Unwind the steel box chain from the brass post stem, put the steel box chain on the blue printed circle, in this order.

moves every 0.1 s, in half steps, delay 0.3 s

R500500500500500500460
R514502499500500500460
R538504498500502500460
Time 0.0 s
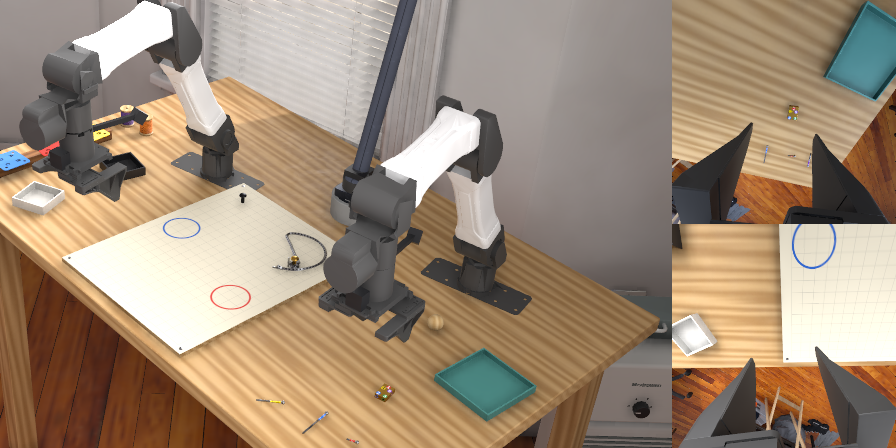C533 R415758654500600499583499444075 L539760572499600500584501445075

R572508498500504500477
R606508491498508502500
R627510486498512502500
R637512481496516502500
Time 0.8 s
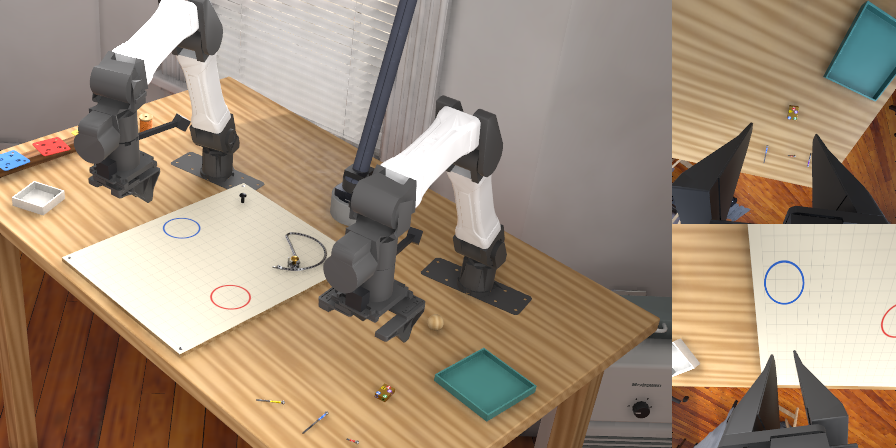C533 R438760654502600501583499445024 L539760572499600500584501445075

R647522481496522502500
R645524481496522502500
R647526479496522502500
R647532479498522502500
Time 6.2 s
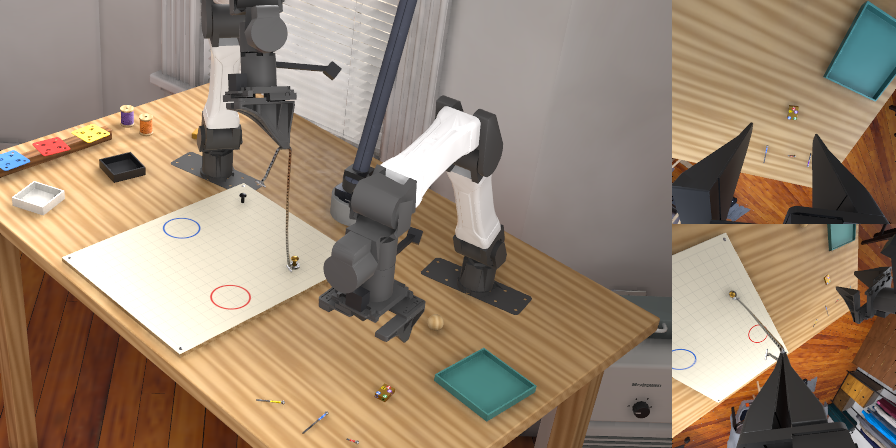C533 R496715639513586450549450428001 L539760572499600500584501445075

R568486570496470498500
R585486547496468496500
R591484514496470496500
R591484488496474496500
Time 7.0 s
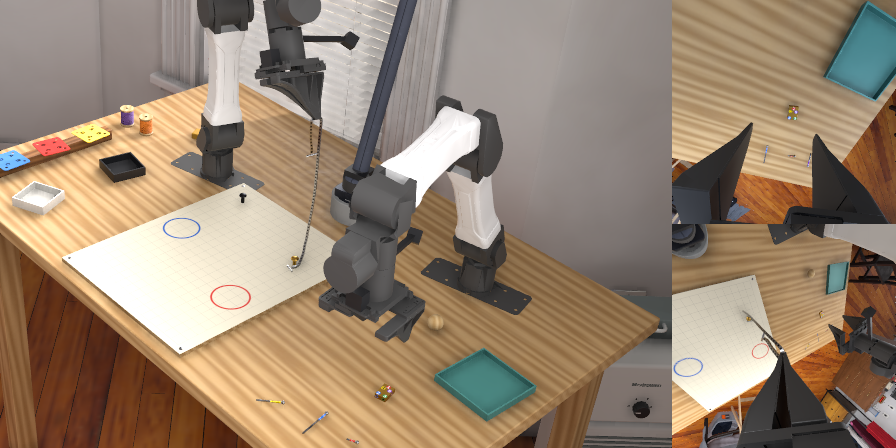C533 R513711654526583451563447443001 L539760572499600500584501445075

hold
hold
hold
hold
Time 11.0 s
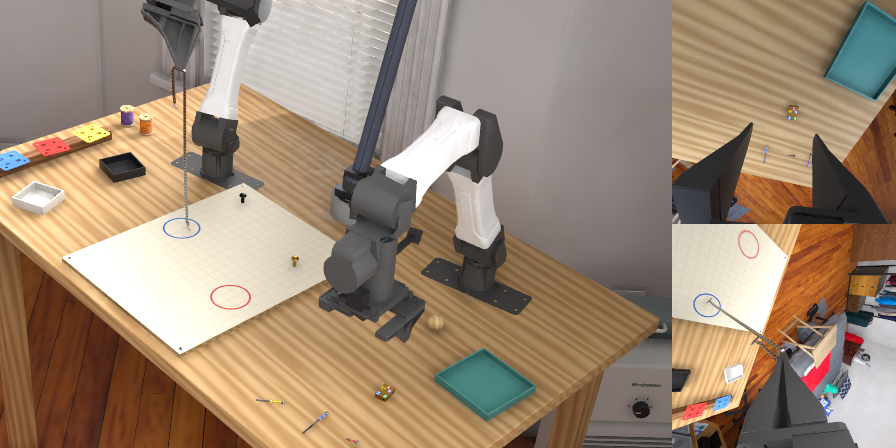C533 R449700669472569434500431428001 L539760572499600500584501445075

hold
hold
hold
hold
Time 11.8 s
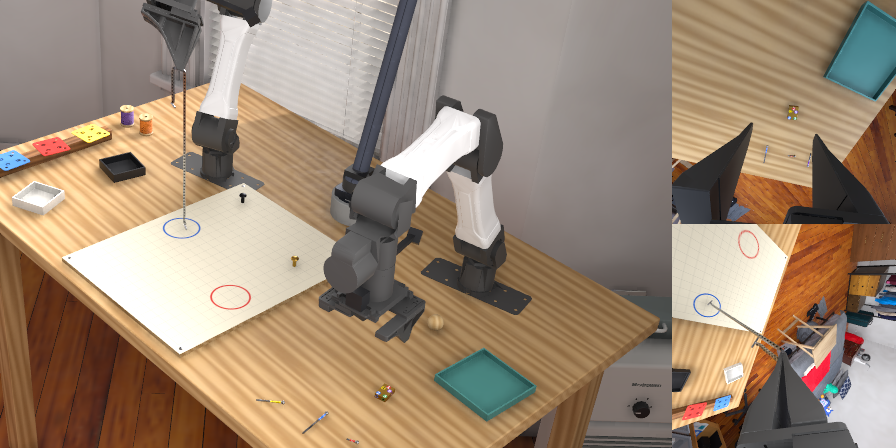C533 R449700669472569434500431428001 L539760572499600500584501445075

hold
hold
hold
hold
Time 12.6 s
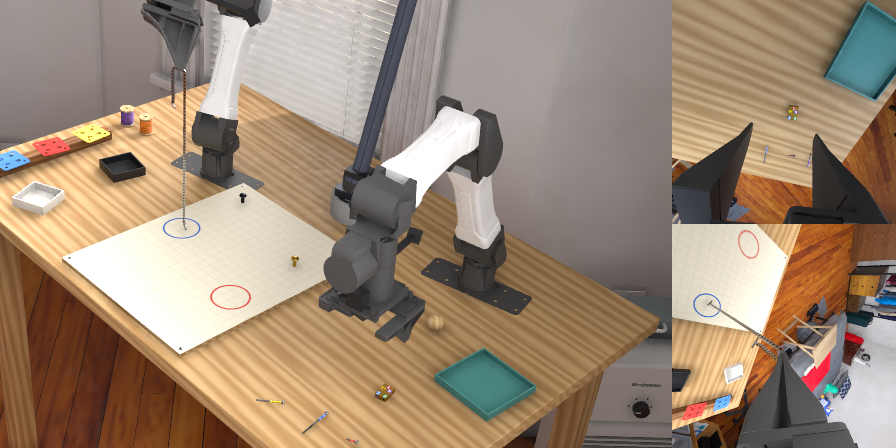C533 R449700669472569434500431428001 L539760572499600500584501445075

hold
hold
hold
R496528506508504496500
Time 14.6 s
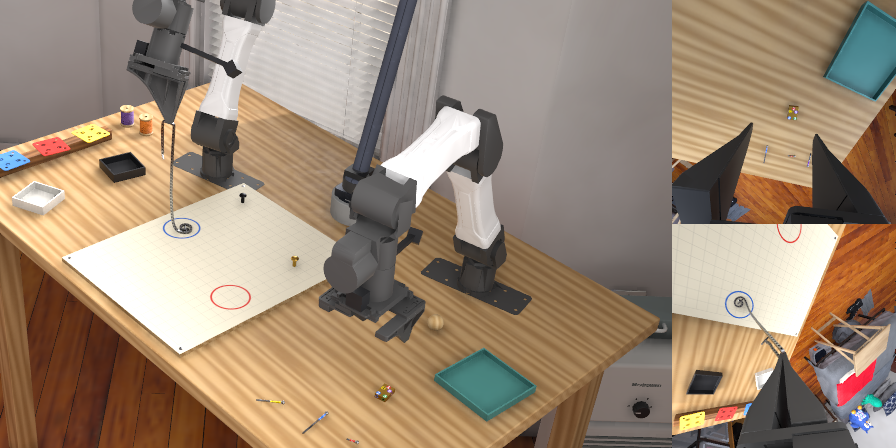C533 R444729671475586455486451414001 L539760572499600500584501445075

R540546471508476496500
R521544451514480493500
R502542442516488493500
R481542447516500493500
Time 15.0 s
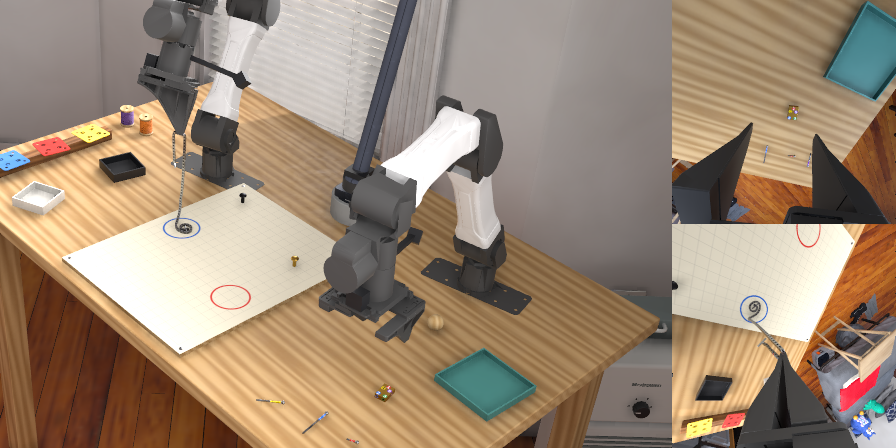C533 R451737673480588456492454412001 L539760572499600500584501445075

R465538458514508493500
R457540481512516495500
R454542503508522496500
R465546524504522498500
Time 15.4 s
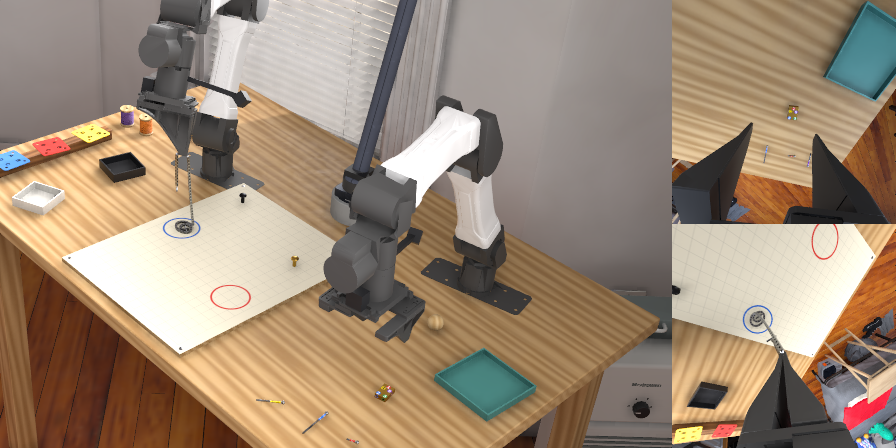C533 R450743667486592464494463407001 L539760572499600500584501445075

R484550539502516498500
R510550539500504498500
R532550530500492498500
R547552509506480496500
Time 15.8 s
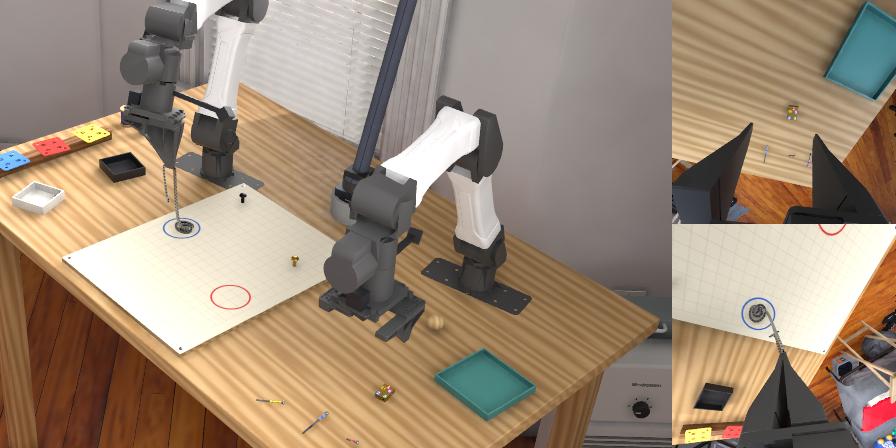C533 R444751669485595472483469406001 L539760572499600500584501445075

R553550487510472495500
R544550463516470493500
R529550448520476493500
R505550446520488493500
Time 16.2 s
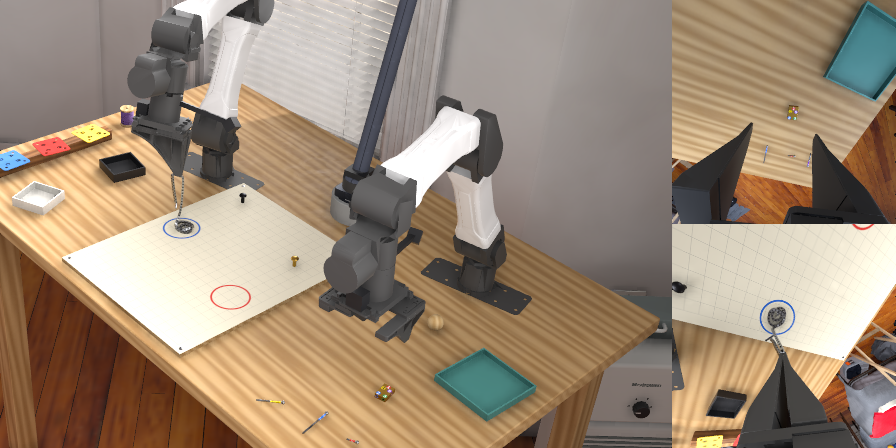C533 R450760674489596475488474404001 L539760572499600500584501445075

R483546451516498493500
R466546468514510495500
R459548487512516495500
R464548508512518495500
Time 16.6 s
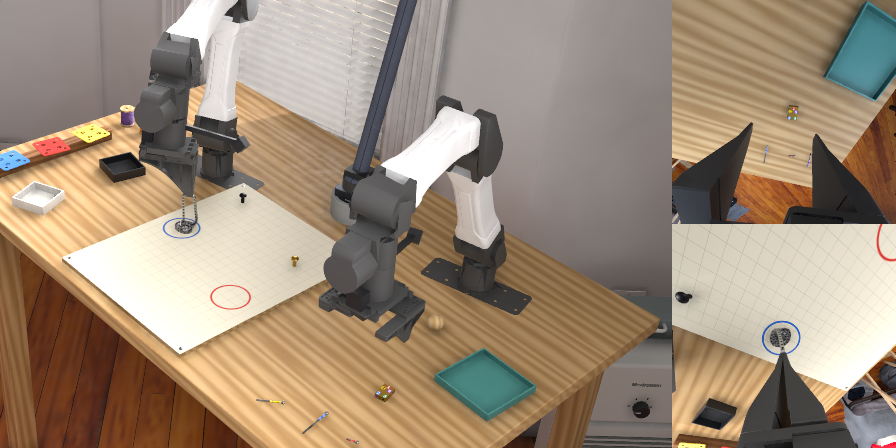C533 R453768668495599486496486401001 L539760572499600500584501445075

R477550523512516493500
R500550528514506493500
R517546521514498493500
R521534511508494496500
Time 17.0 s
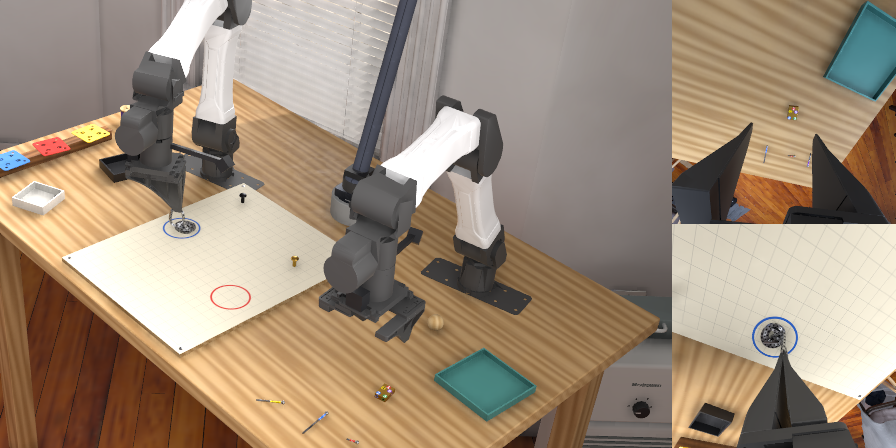C533 R448774667497600493488493401001 L539760572499600500584501445075

hold
hold
hold
hold
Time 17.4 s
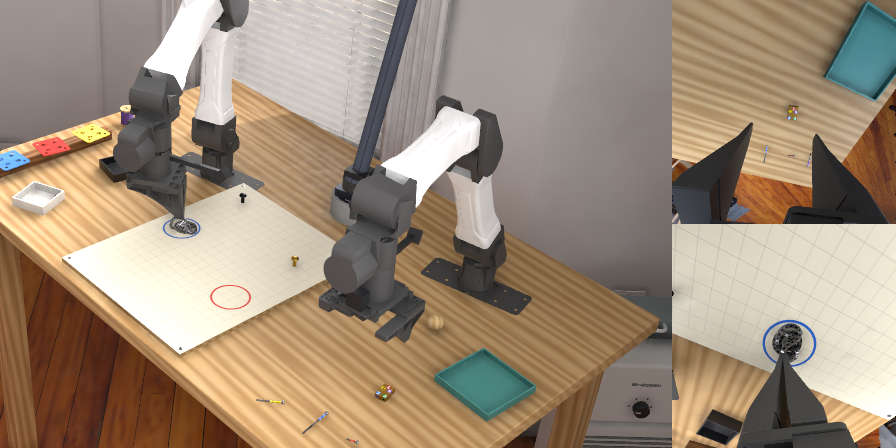C533 R451781672500600501488501401001 L539760572499600500584501445075

R500502496500500500521
hold
hold
R500500496
R500490496496500500500
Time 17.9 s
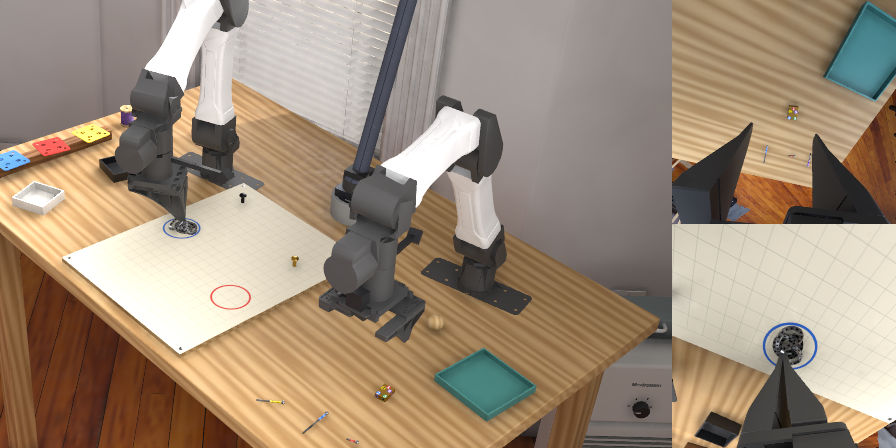C533 R451781671500600501488501401021 L539760572499600500584501445075

R500466498488500503500
R502436502478500507500
R505404510471500512500
R508388528467502512500
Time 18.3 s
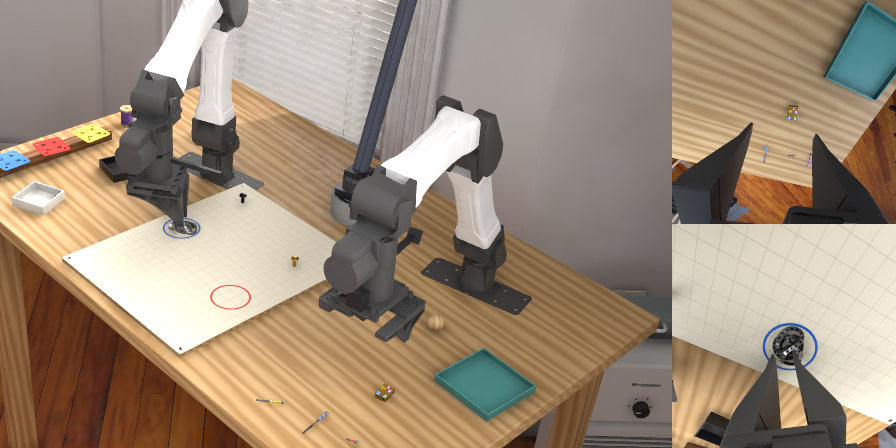C533 R451781671500600501488501401022 L539760572499600500584501445075

R511388555471506512500
R517404577477508509500
R521436585488508505500
R523468577498508500500
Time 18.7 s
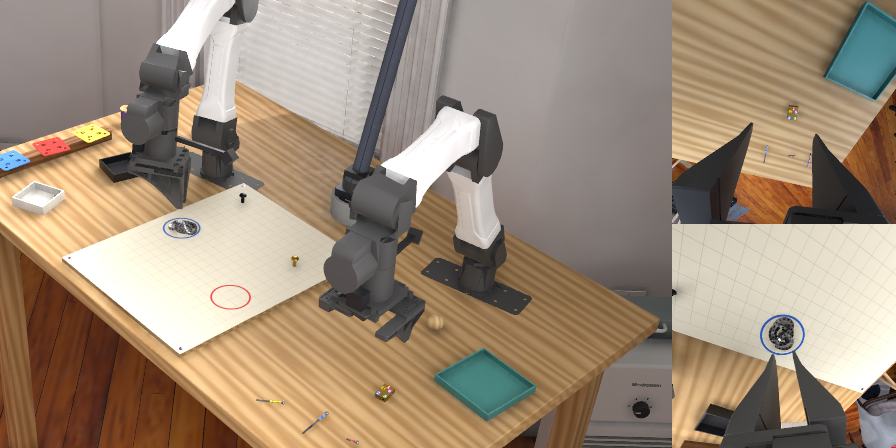C533 R450767671492598482488481402022 L539760572499600500584501445075

R519492555
R516502535
hold
hold
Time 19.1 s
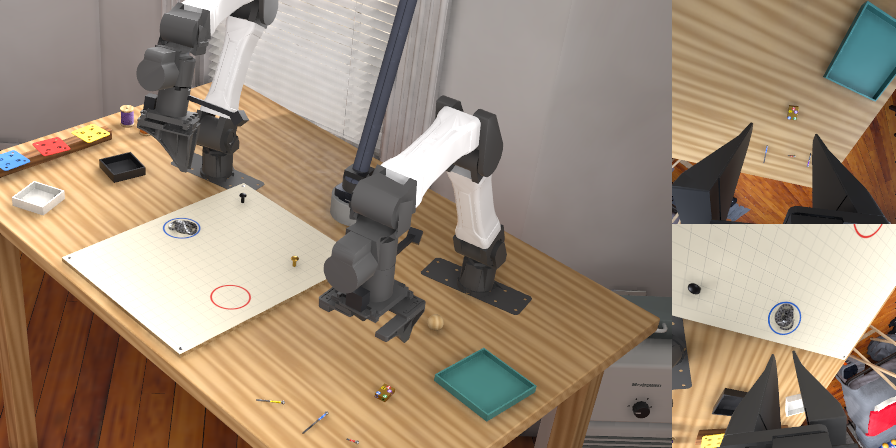C533 R451756680486595472485470406022 L539760572499600500584501445075

hold
hold
R502502504
hold
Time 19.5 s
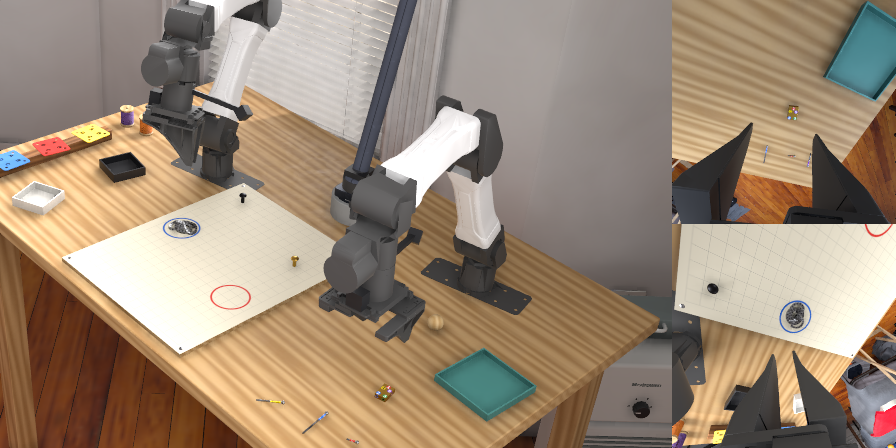C533 R453756683487596474485472405022 L539760572499600500584501445075

hold
hold
hold
hold
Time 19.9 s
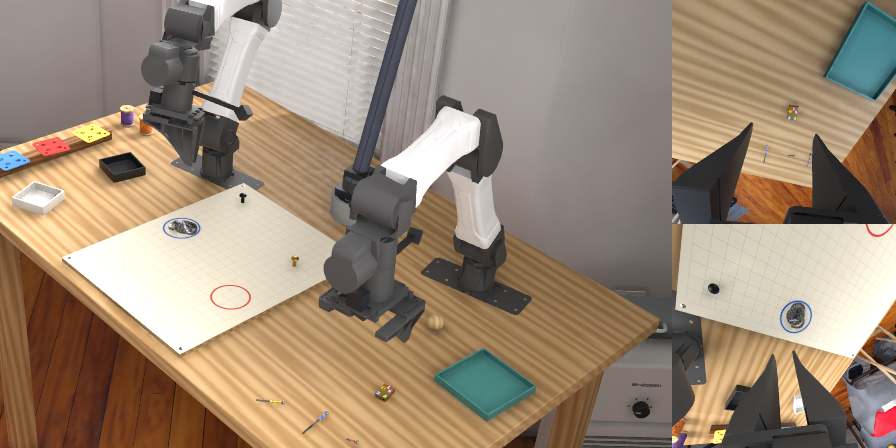C533 R453756683487596474485472405022 L539760572499600500584501445075

hold
hold
hold
hold
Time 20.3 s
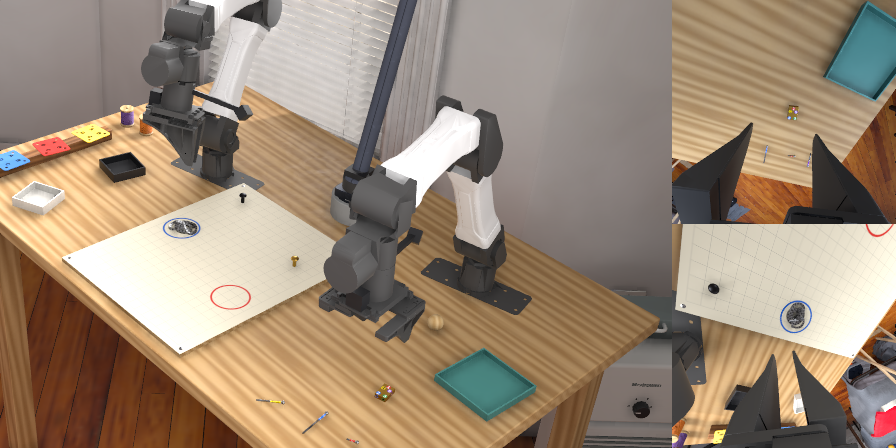C533 R453756683487596474485472405022 L539760572499600500584501445075

done
